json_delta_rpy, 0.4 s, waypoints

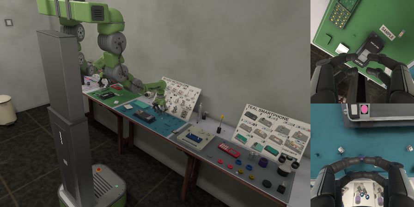R 561 -193 24, 10 0 -100, -1 100 0, 5, tips 18 -11 131, 18 10 131, -18 6 129, -18 -6 129. L 452 399 100, 0 0 -100, 60 -80 0, 19, tips 19 17 131, 18 -17 131, -18 -17 131, -18 17 131. Base. Camera -566 -1034 807, 70 56 -45, 65 -76 7

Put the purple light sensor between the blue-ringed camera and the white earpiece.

{"right": {"position": {"x": -66.6, "y": 93.9, "z": 32.1}, "rotation": {"roll": -0.1, "pitch": 0.0, "yaw": 0.8}, "grip": 0.00, "thumb": {"thumb_x": 0.0, "thumb_y": 4.0, "thumb_z": -3.0}, "index": {"index_x": 0.0, "index_y": -7.0, "index_z": -4.1}, "middle": {"middle_x": 0.0, "middle_y": -3.5, "middle_z": -2.1}, "ring": {"ring_x": 0.0, "ring_y": 3.5, "ring_z": -2.0}}, "left": {"position": {"x": -0.4, "y": 0.1, "z": 0.1}, "grip": 0.14, "thumb": {"thumb_x": 0.0, "thumb_y": -0.8, "thumb_z": 0.5}, "index": {"index_x": 0.0, "index_y": 0.5, "index_z": -0.1}, "middle": {"middle_x": 0.0, "middle_y": 0.5, "middle_z": -0.3}, "ring": {"ring_x": 0.0, "ring_y": -0.5, "ring_z": -0.3}}, "base": {"forward": 0.0, "left": -0.1, "turn_left": 0.0}}
